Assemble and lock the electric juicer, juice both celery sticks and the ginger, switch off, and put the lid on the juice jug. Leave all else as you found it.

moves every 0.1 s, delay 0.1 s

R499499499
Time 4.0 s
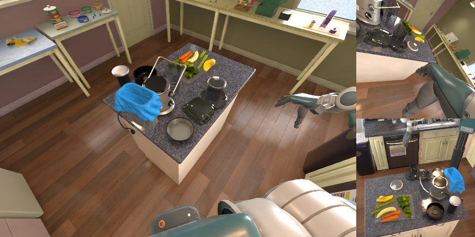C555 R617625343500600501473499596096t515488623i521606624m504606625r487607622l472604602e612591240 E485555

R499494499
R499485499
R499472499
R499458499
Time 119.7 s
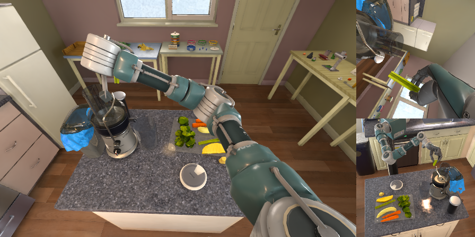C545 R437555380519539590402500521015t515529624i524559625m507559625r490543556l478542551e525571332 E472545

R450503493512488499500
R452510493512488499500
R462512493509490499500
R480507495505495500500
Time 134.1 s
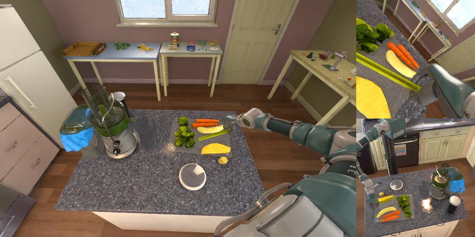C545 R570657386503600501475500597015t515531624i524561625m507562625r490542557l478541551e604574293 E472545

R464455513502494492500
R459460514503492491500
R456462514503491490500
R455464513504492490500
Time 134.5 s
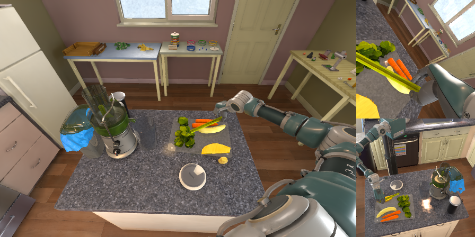C545 R555639392514599505466500594015t515531624i524561625m507562625r490542556l478541551e601575296 E472545

R455463512505492490500
R456462511505492491500
R456461509505492491500
R456461508505492491500
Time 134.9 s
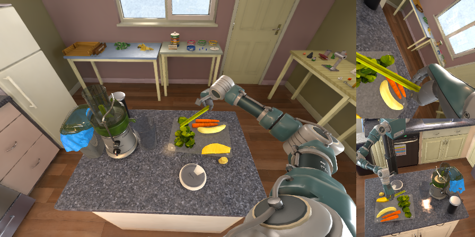C545 R537623398526595514455500589015t515531624i524561625m507562625r490542556l478541551e590584305 E472545

R456461507505491491500
R457461505506491491500
R457461504506492491500
R457460502506492491500
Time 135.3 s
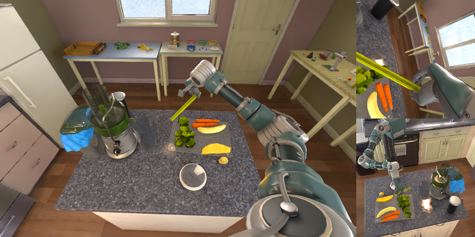C545 R517605402538589526443500582015t515531624i524561625m507562625r490542556l478541551e572586318 E472545

R457460501507492492500
R458461500507492492500
R458461499507492492500
R458460498507492492500
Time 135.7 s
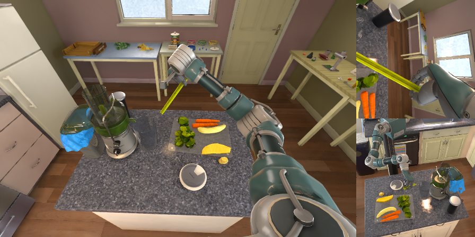C545 R502590403544582538435500576015t515531624i524561625m507562625r490542556l478541551e561583325 E472545

R457460496507492493500
R458461495508492493500e468480512
R458461494508491493500t503516495m499493497r500501499
R458461492508492493500
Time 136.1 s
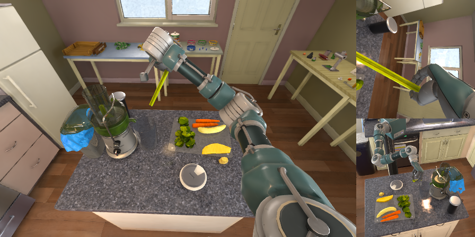C545 R482571403547571553425500566015t515531624i524561625m507562624r490543556l478541551e543573331 E472545

R458461491508492494500
R458461490509492494500
R459461489509491494500
R459461488509492494500
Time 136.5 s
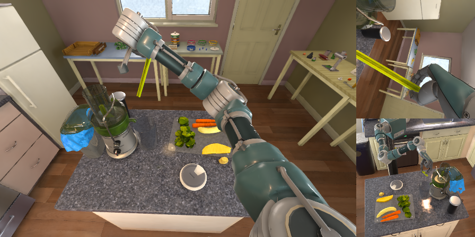C545 R467557400546561565419500558015t515531624i524561625m506562624r490543556l478541551e533567333 E472545

R459462487509492494500
R459462486509492495500
R459463485509492495500
R459466483510491495500
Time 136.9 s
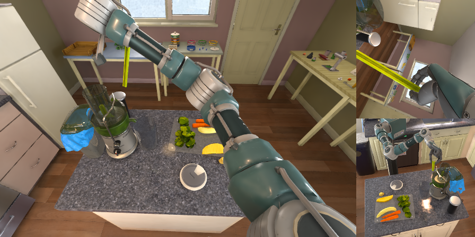C545 R449540396542548577413500549015t515531624i524561625m506562624r490543556l478541551e520558333 E472545

R457472481510491495500e474481493
R454485479511491496500
R452498477512490496500
R453508476511490496500
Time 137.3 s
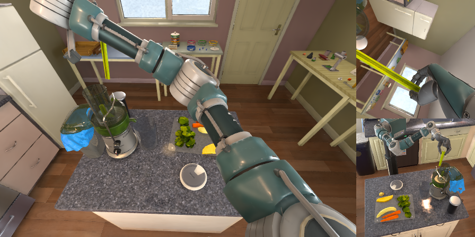C545 R430530389535533588407500537015t515531624i524561625m506562624r490543556l478541551e508550330 E472545

R459511478510491496500
R475507485506495498500
hold
R500500498
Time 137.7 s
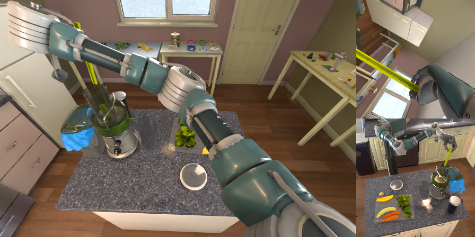C545 R416533382527521594404500527015t515531624i524561625m506562624r490543556l478541551e501553327 E472545

hold
hold
hold
hold
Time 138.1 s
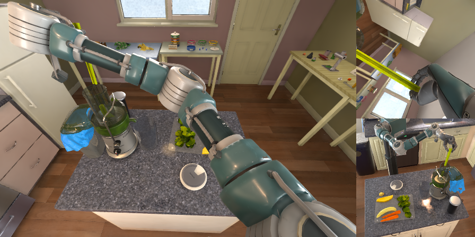C545 R416534383527521594404500527015t515531624i524561625m506562624r490543556l478541551e501553327 E472545

hold
R500499497
hold
hold
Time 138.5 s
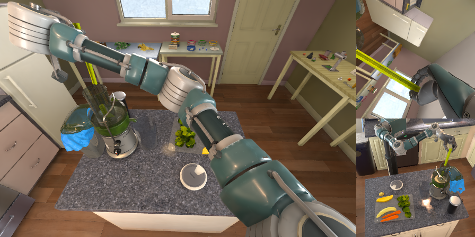C545 R416533382527521594404500527015t515531624i524561625m506562624r490543556l478541551e501553327 E472545

hold
R496504491505500499500
R493509485509500497500
R492517484509500497500
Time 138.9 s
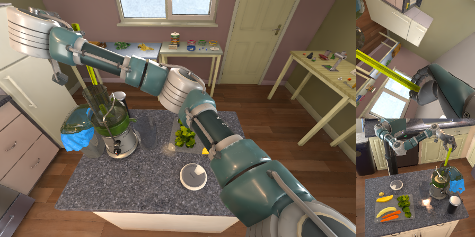C545 R416535381527517595404500527015t515531624i524561625m506562624r490543556l478541551e501554327 E472545

R494523488507500498500
R497531493e504516501
R499533497
R500535499
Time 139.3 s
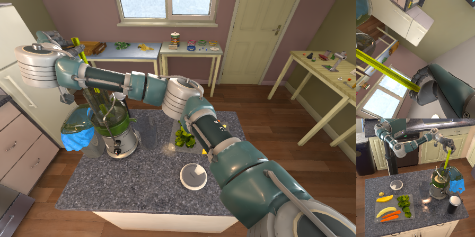C545 R414545377527508596404500527015t515531624i524561625m506562624r490543556l478541551e502560328 E472545

R500535498
R499535498t501516495m499494498
R499534498
R500535498
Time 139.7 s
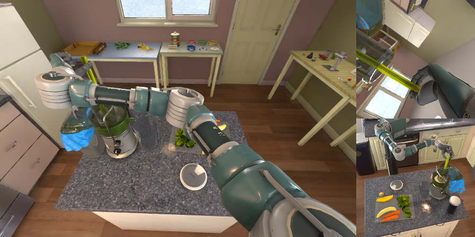C545 R414560377527508596404500527015t515531624i524561625m506562625r490543556l478541551e503568327 E472545

R500534498
R500529498e502512498
R499521498
R499511498
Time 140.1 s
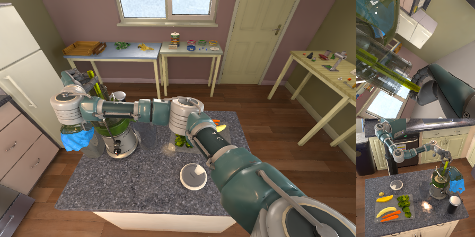C545 R414573377527508596404500527015t515531624i524561625m506562625r490543556l478541551e505575326 E472545

R499504498
hold
hold
hold
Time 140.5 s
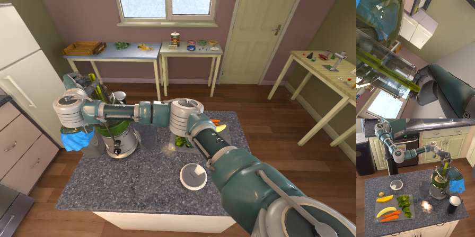C545 R414576377527508596404500527015t515531624i524561625m506562625r490543556l478541551e505576326 E472545

hold
hold
R500499499
hold
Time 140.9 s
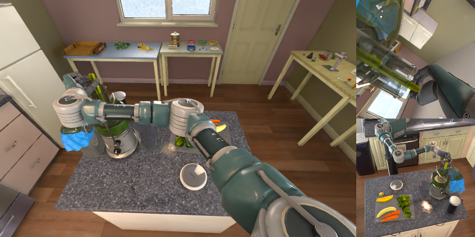C545 R414575377527509596404500527015t515531624i524561625m506562625r490543556l478541551e505576326 E472545

hold
hold
Rt501508498i499495499m500497499
Rt499500500i500499500m500499500
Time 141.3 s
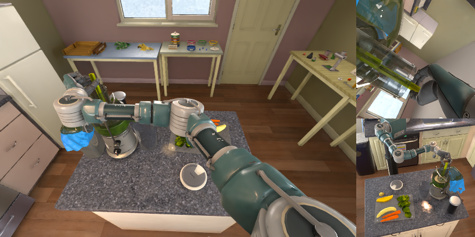C545 R414575378527509596404500527015t515531624i524561625m506562625r490543556l478541551e505576326 E472545

Rt500499500i500501500m500501500
Rt500499500i500502500m500502500
Rt500499500i500502500m500503500
Rt500498500i500503500m500503500
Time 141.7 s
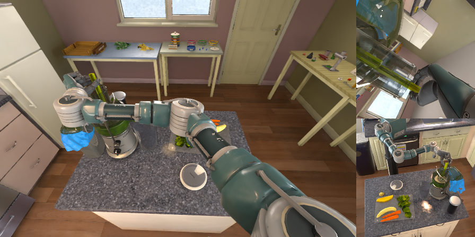C545 R414575378527509596404500527020t514528624i524563626m506564625r490543556l478541551e505576326 E472545

Rt500492500i500510500m500508500r500498504l500500502
Ri500510500m500508500l500499503
Rt501494500r500498507l501498506
Rm500503500l500499504
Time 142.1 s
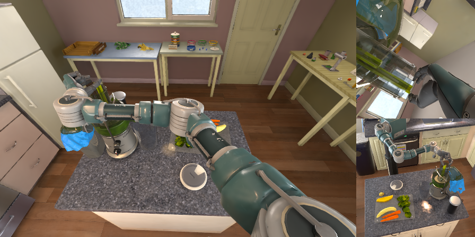C545 R414575378527509596404500527037t514521624i524573626m506573625r490541560l478540554e505576326 E472545

Rr500500504
Rr500500502l500500502
Rr500500502
Rr500500502
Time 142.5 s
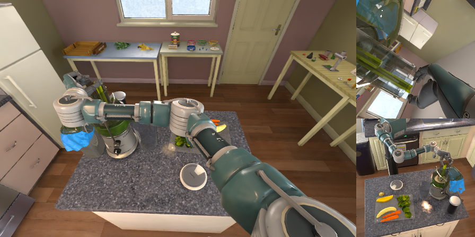C545 R414575378527509596404500527039t515520624i524574626m506574625r490540564l478540557e505576326 E472545

Rl501500501
hold
Rl500500501
R498496494
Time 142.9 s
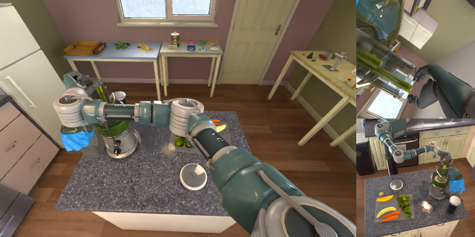C545 R414575378527509596404500527039t515520624i524574626m506574625r490541566l479539559e505576326 E472545

R497492487
R498487483
R503483485498502500500
R514484498495504501500t500499500i499501499
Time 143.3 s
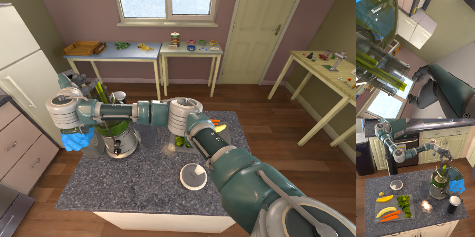C545 R413572373527509596404500527039t515520624i524574626m506574625r490541566l478539559e504575326 E472545

R530492517492506503500
R542499531490508504500m500501500
R547503534490509504500i500501500e529499509
R546507531490509505500t500499500e528501507
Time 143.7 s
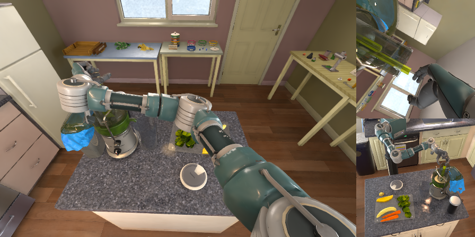C545 R427569381536522591407500536041t515519624i523575625m506575625r490541566l478539559e510574328 E472545

R544512528489509505500e528504505
R543519524489509505500t500499500i500501500m500501500e528507503
R543523522490509505500
R544526520490509506500t500499500
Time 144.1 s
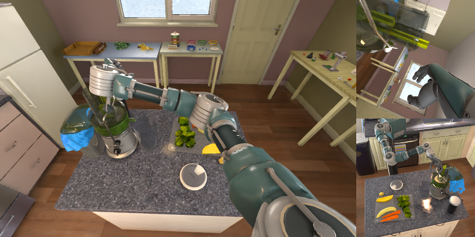C545 R446576393545538581412500548042t515518624i524576625m506576625r490541566l478539559e522576331 E472545

R544528518490509506500m500501500
R545529515490509507500t500499500i500501500
R545530512490509507500
R545530508490510508500t500499500m500501500
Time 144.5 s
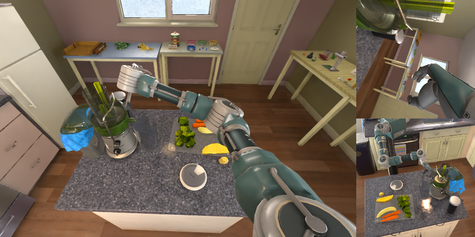C545 R466589400550554568419500559044t515517624i524576625m506577625r490541566l478539559e535581330 E472545

R545530505491510508500e531508494
R545531502491510508500t500499500i500501500m500501500
R546531500491510509500t500499500
R546532496491510510500t500498500i500502500m500501500
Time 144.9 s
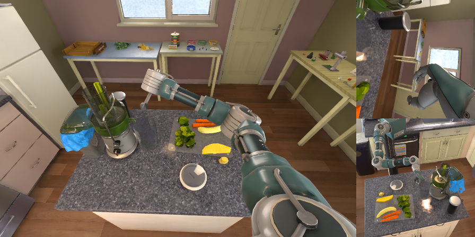C545 R485603402551569552429500570046t515516624i524577625m506578625r490541566l478539559e548585327 E472545

R546532492491510510500t500499500
R544532488491510510500t500499500m500501500
R543532485492510510500
R543532482493510510500t500499500m500501500
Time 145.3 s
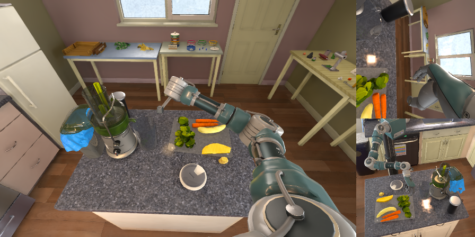C545 R506620398545583533441500581048t515515624i524579625m506579625r490541566l478539559e568590319 E472545

R543531479493509510500
R542530476493509511500t500499500i500501500m500501500
R540530473494510511500e541487475
R539529469494510511500t500499500i500501500m500501500e540481474
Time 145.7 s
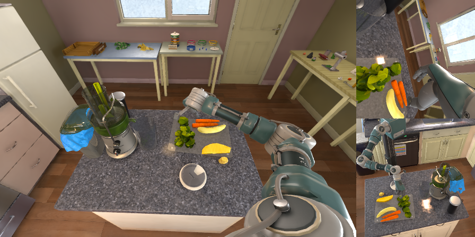C545 R522631389536591521451500587050t515514624i524579625m506580625r490541566l478539559e581590311 E472545

R538528467494509511500
R538527465495509510500t500499500i500501500m500501500
R537526463496509510500
R536524461496509511500t500499500i500501500m500501500
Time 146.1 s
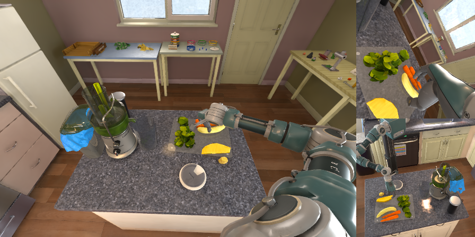C545 R537644376524597510464500593052t515514624i524580625m506581625r490541566l478539559e597580300 E472545

R535522459496508511500
R533522458497508510500t500499500i500501500
R530524458497508510500
R526527461497508509500
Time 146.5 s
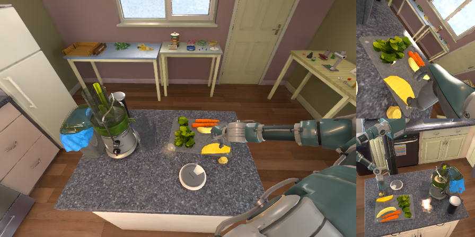C545 R551654359510599503475499597053t515513624i524581625m506581625r490541566l478539559e606558294 E472545

R522527466498506508500
R515521476499504506500
R506510488
R500502497
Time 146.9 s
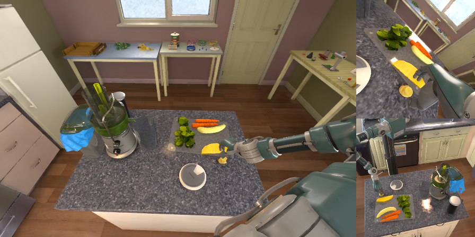C545 R559664347500600500482500598054t514513624i524581625m506581625r490541566l478539559e606551293 E472545

hold
hold
hold
hold
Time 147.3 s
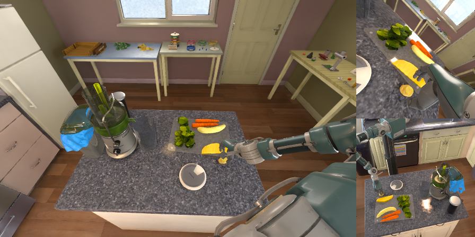C545 R559664347500600500482500598054t514513624i524581625m506581625r490541566l478539559e606551293 E472545

hold
hold
R499500500
hold
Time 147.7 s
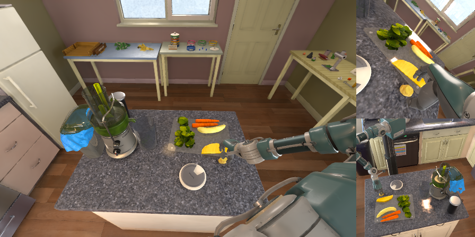C545 R559664347500600500482500598054t514513624i524581625m506581625r490541566l478539559e606551293 E472545

hold
hold
R500506498503498500500
R499513498506496501500
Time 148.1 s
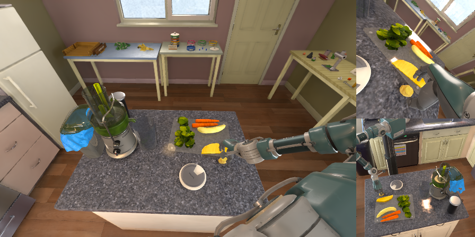C545 R559664347500600500482500598054t514513624i524581625m506581625r490541566l478539559e606552293 E472545

R499520498507494502500
R499523499507494502500
R499521498
R498515498502499500500
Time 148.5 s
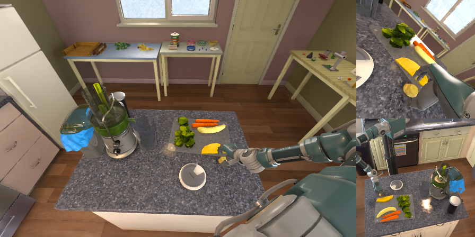C545 R559673347497600509474490596054t514513624i524581625m506581625r490541566l478539559e606559292 E472545

R499508499
R499502499
hold
hold
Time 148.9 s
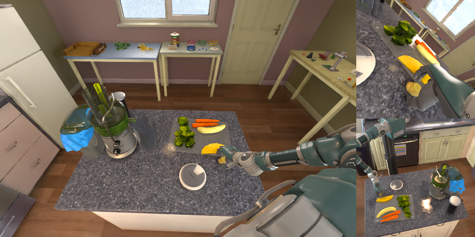C545 R559676347497599510474490596054t515512624i524581625m506581625r490541566l478539559e606564292 E472545

Rt500503500i500497500m500497500
Rt500505500i500495500m500495500
Rt500505500i500495500m500495500
Rt500504500i500495500m500495500
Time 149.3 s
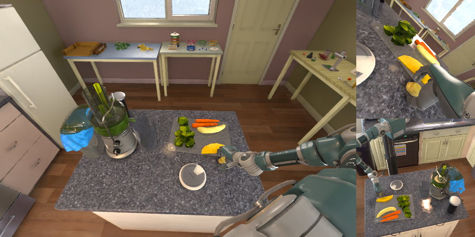C545 R559676347497599510474490596047t515516624i524578625m506577625r490541566l478539559e606564292 E472545

Rt500504500i500496500m500495500
Rt500504500i500496500m500495500
Rt500504500i500496500m500495500
Rt500504500i500496500m500495500
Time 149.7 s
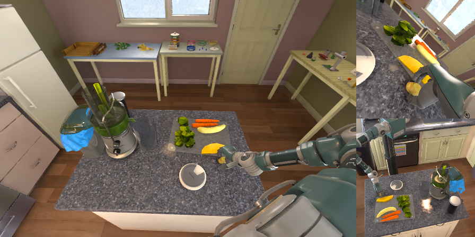C545 R559676347497599510474490596035t515521624i524572625m506571625r490541566l478539559e606564292 E472545

Rt500499500i500496500m501500500
Ri500496501m500501500
Ri500496501
Ri500495500
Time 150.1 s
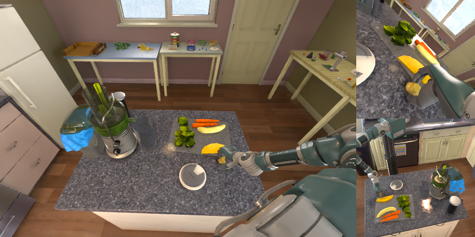C545 R559676347497599510474490596034t515520624i524567626m506571626r490541566l478539559e606564292 E472545

Ri500493500
Rt500504499i500497499m500498499
Rt501509499i499497499m500496499r500500498l501500499
Rt501508499i499498499m500497499r500500497l501500497
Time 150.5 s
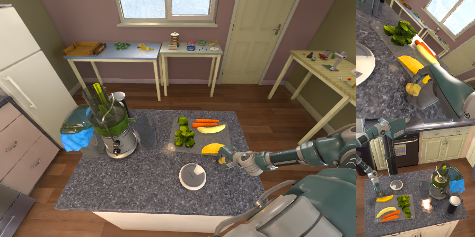C545 R559676347497599510474490596032t515520624i524564626m506570625r490541566l478539559e606564292 E472545

Ri499497499r500500497
Rt501507499i500495498m500498499r500500497l500500498
Rt501508499m500497499r500500497l500500498
Rt501509499i499495499r500500497l500500498
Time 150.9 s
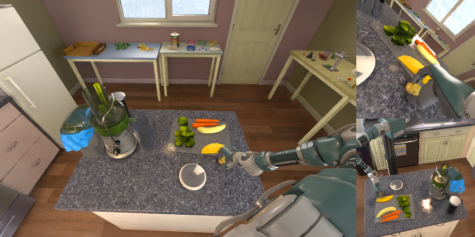C545 R559676347497599510474490596031t515521624i524564625m506569625r490540562l479540556e606564292 E472545

Rr500500497l501501498
R499498499r500500497l500501498
R499491499r500501498l500501498
R499482499
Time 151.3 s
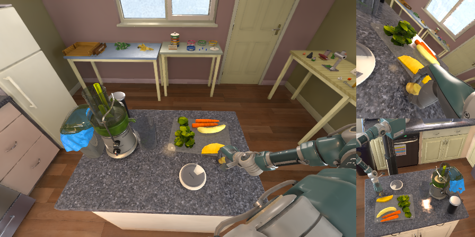C545 R559675347497599510474490596030t515522624i524565626m506569625r490541558l479541553e606562292 E472545

R499471500
R496463502r499501499l500501499
R486459509
R475460516
